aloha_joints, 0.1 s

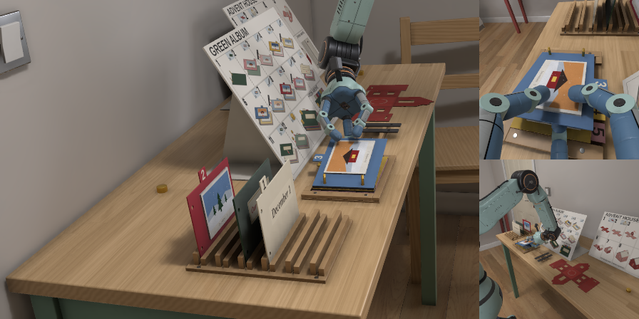R joints -4 44 106 70 70 -31, 388 253 62, -24 87 -43, 84 -4 -55, 25, tips 0 -20 146, 17 10 147, -18 11 147. Torso joints 243. Base. Camera 107 1459 503, 36 -86 -35, -93 -35 -11
[-0.070, 0.770, 1.844, 1.219, 1.216, -0.537, 0.17, 0.000, -0.020, 0.146, 0.017, 0.010, 0.147, -0.018, 0.011, 0.147, 0.243, 0.000, 0.000, 0.000]

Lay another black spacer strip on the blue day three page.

[-0.110, 0.718, 1.852, 1.145, 1.097, -0.432, 0.17, 0.000, -0.020, 0.146, 0.017, 0.010, 0.147, -0.019, 0.011, 0.147, 0.243, 0.000, 0.000, 0.000]
